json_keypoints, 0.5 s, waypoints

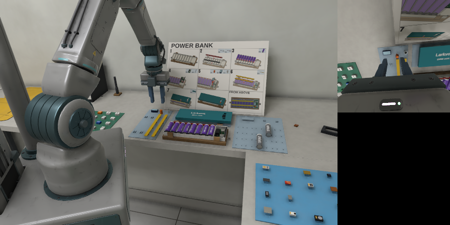R 322 447 64, 0 0 -100, 88 -47 0, 36. Base. Camera 221 -528 501, 13 88 -46, 98 -19 -8
{"arm": {"points": [321.3, 447.6, 184.0, 296.9, 460.2, 63.9, 346.5, 433.9, 64.1]}, "base": [0.0, 0.0, 0.000]}

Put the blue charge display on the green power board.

{"arm": {"points": [305.9, 467.6, 156.1, 281.2, 480.4, 36.1, 330.8, 454.2, 36.2]}}
